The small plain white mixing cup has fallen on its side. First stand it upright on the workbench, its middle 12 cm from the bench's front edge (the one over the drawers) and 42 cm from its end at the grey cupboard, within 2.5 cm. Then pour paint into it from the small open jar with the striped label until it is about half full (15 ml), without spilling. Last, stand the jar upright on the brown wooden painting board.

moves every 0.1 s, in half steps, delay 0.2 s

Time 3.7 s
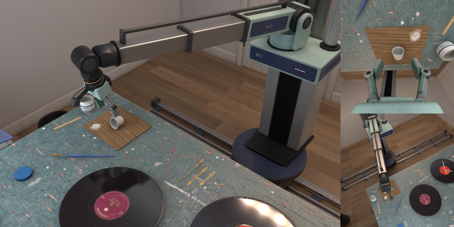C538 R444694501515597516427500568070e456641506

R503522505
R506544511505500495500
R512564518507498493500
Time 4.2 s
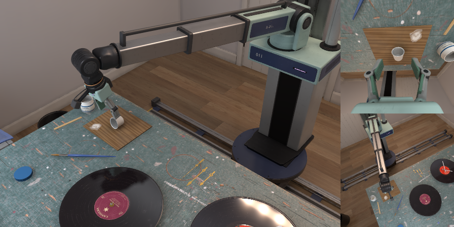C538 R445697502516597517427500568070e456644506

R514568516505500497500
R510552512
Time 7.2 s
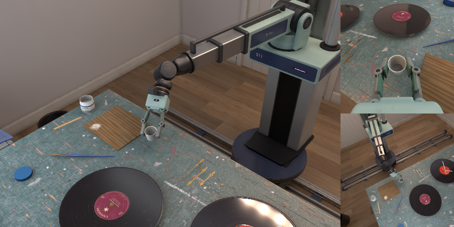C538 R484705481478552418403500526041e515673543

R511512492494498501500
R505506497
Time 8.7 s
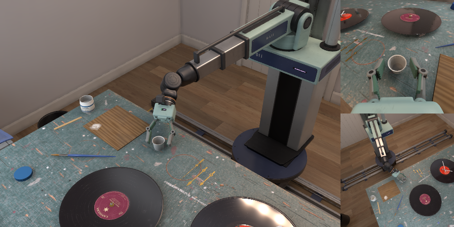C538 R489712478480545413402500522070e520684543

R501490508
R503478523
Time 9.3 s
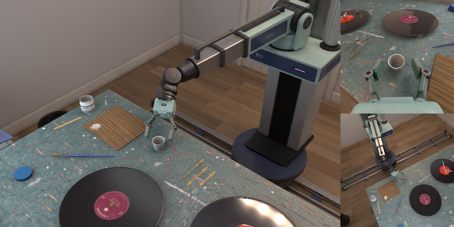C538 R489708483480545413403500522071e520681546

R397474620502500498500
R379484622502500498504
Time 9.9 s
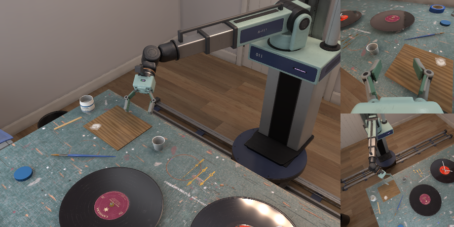C538 R467700510480546414403500522078e504673567

R369490624
R369492622
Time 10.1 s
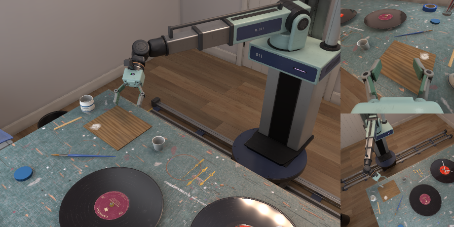C538 R457699520480547414403500522080e494672575

R371492621504502501500
R378492616
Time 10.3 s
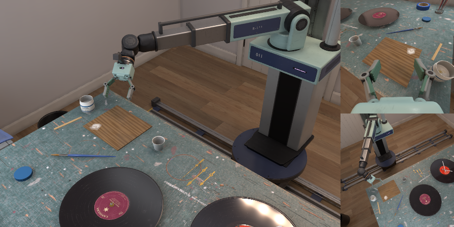C538 R446699530481548414402500522082e484671583

R392494599504500501500
R411498580
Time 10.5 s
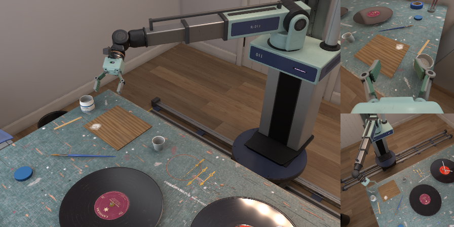C538 R436698540480549415403500523082e474670591

R438510550
R460520522
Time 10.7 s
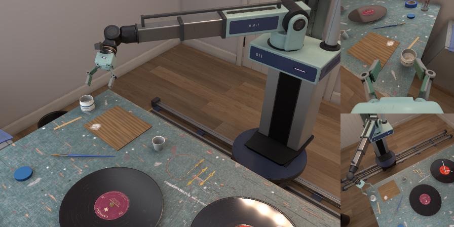C538 R427697548480549415403500522082e465669599

R479520505
R490514499
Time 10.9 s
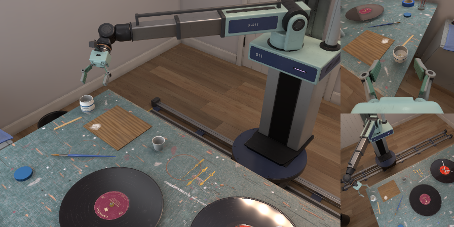C538 R422698552481550415402500522082e459669603

R496508497
hold
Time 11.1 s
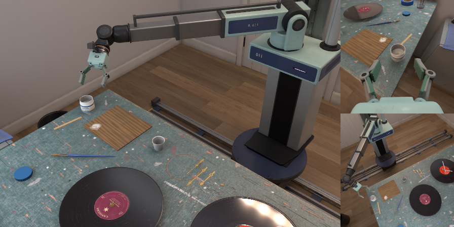C538 R420700552481550415402500522082e456671604

hold
R500500500
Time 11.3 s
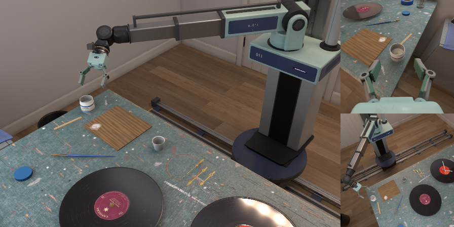C538 R420700552481550415403500522082e456672603

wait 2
R497506492
R495516481
R492534460
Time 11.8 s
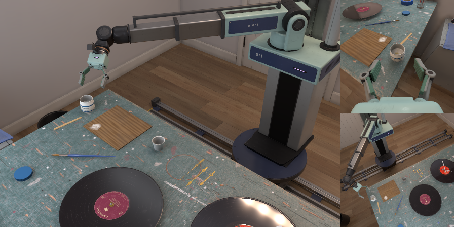C538 R420701552481550415403500522082e456672603

R488548444
R486556431
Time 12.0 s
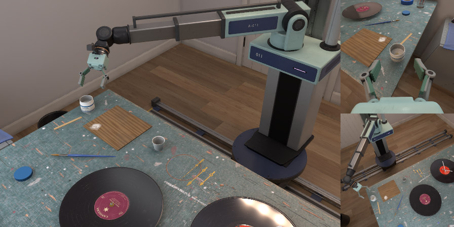C538 R420701551481550415403500522082e456672602

R484554427
R485544437
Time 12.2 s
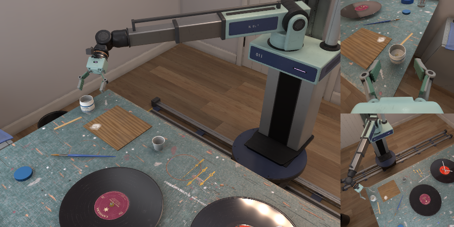C538 R419705547481550415403500522082e455675599

R489534450
R493522467
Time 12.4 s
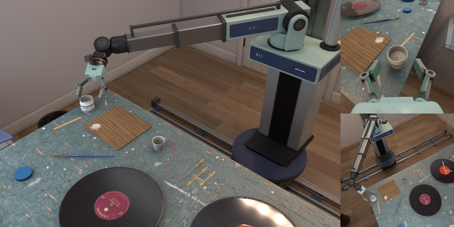C538 R418709541481550415402500522082e453679594

R497510481
hold
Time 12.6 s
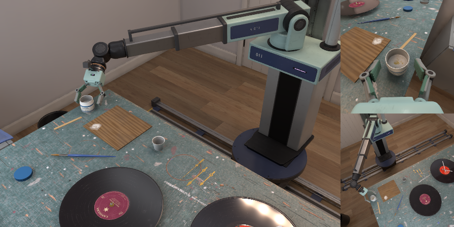C538 R417713536481550415402500522082e452682590

hold
R500500498500500498466
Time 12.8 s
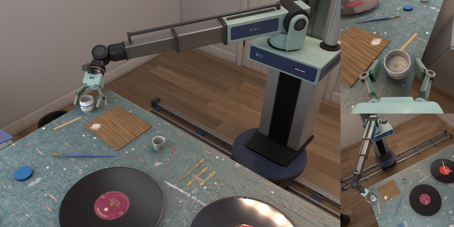C538 R416714534481550415403500522082e452683588

hold
hold
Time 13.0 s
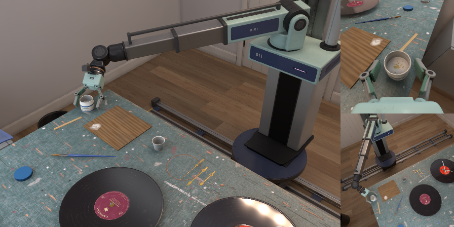C538 R416714534481550415403500522082e452683588

R500500500
hold
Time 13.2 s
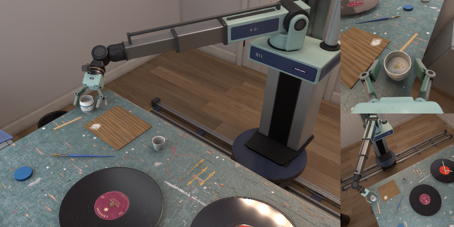C538 R416714534481550416403500522079e451683587

hold
hold
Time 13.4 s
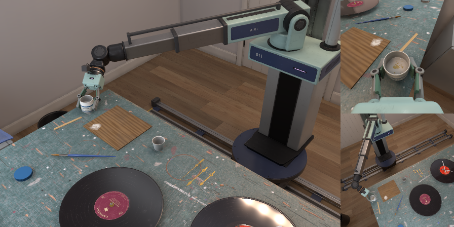C538 R416714534481550416403500522052e451683587

R500492500500500502493
R500478500500500502504
R507454497502500500500
R518436490
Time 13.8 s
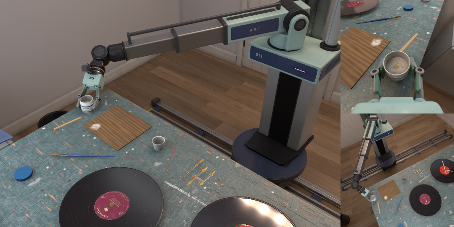C538 R416714534481550416403500522052e451683587

R546438472506500499500
R575450454510500497500
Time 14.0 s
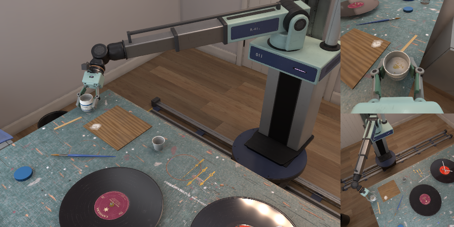C538 R416712534481550415403500522052e452681587

R602468440515502496500
R615484432517502496500
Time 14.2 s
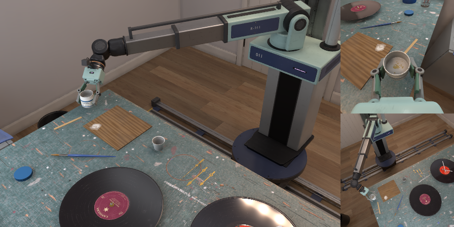C538 R419706532481551416402500522052e454675586

R620492429517500496500
R622496429517500496500
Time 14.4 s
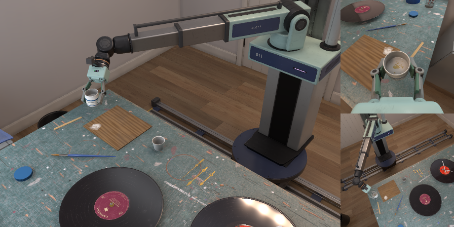C538 R426702528481554418403500522052e461671581

R622496429517500494500
R622496429519500495500
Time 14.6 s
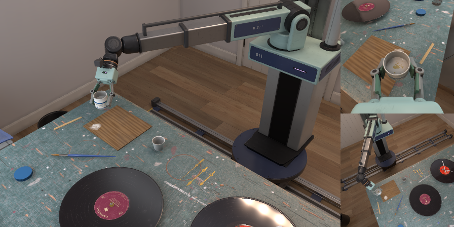C538 R436702522481559421403500523052e470668575

R622496429519498495500
R622496429519498497500
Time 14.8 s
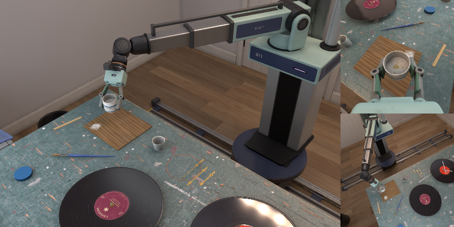C538 R445701516482562424403500523052e479666569

R624498429517500496500
R624498427517500496500
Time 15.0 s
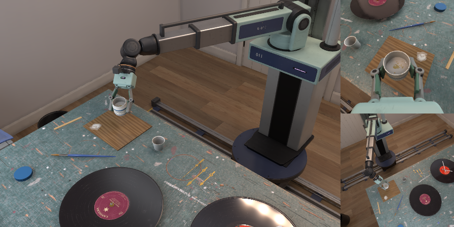C538 R455701510483567427403500523052e488664562

R622496429519500495500
R615496430521500495500
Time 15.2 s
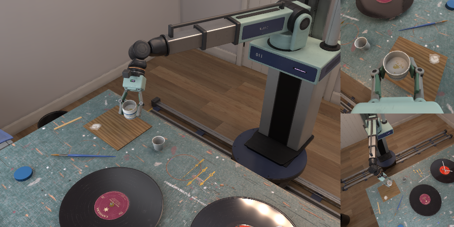C538 R465701505484570431403500523052e496662556

R598498436525500494500
R577502441531500492500
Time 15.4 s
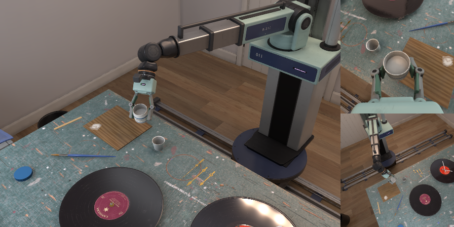C538 R475701499485574434403500523052e505660549

R550504451538498489500
R526504461542500490500
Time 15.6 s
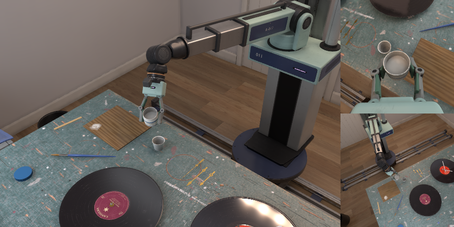C538 R484701493486578439403500523052e512658542

R510504471542500490500
R501504476542500490500
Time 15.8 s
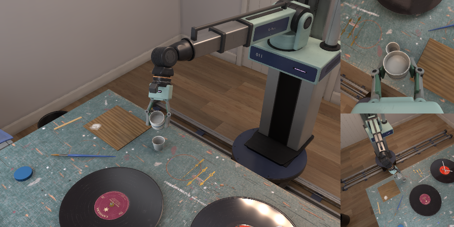C538 R489701489488584447403500523052e515655534

R497502481533500493500
R496500485527500494500
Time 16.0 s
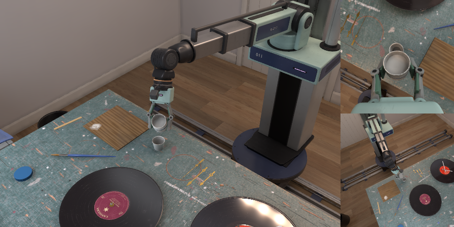C538 R490701486490590458403500523052e514653527

R497500492
R499500496508500497500
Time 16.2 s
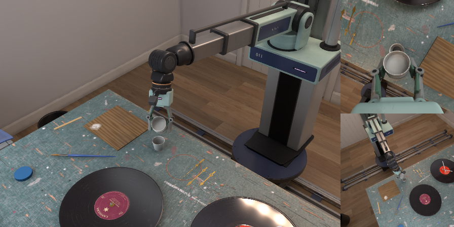C538 R490702484493594468403500523052e513651520

hold
R502500500502500500500
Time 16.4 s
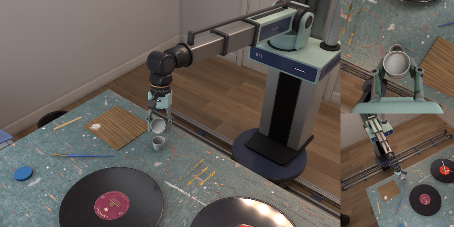C538 R490702484494596472403500523052e511650516

hold
hold
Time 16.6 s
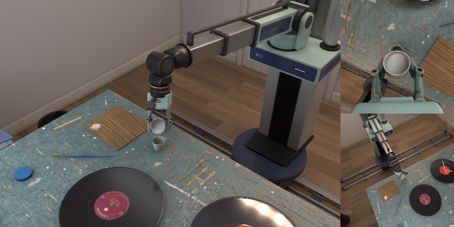C538 R490702483494597474403500523052e511650515

R500500500
hold
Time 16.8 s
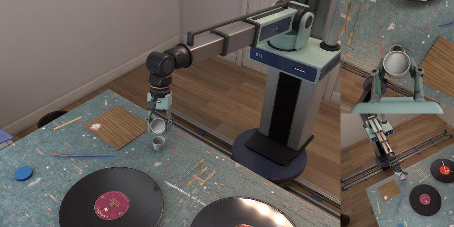C538 R490702483494597475403500523052e511650515

hold
hold
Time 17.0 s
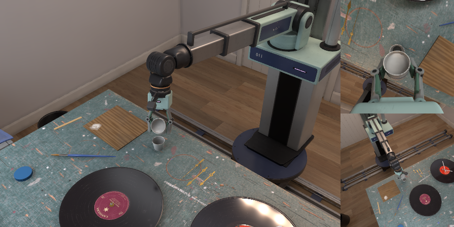C538 R490702483494597475403500523052e511650515

hold
hold
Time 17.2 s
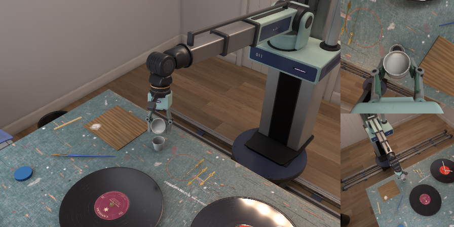C538 R490702483494597475403500523052e511650515

hold
hold
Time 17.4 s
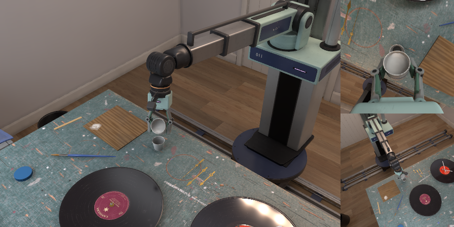C538 R490702483494597475403500523052e511650515

hold
R500502502513500496500
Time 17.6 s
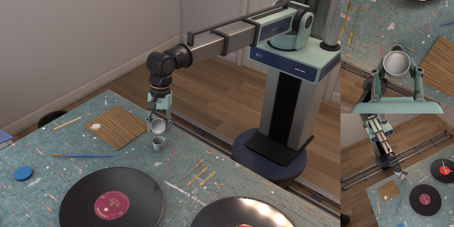C538 R490702483494597475403500523052e511650515

R500506502525500494500
R500508500536500491500
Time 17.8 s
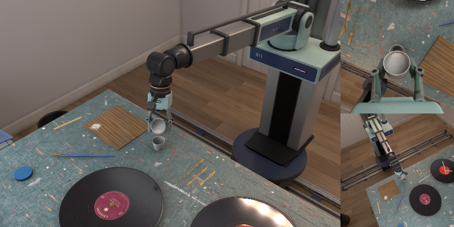C538 R490702483494597475403500523052e511650515

R500508500540500490500
R500506502542500490500
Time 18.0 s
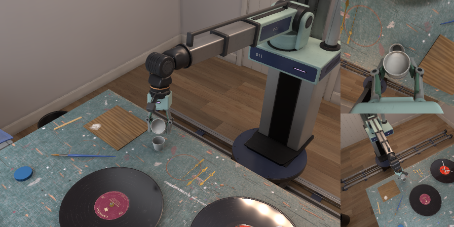C538 R490702484496598480403500523052e510649512

R500506502540500490500
R502504500535500493500
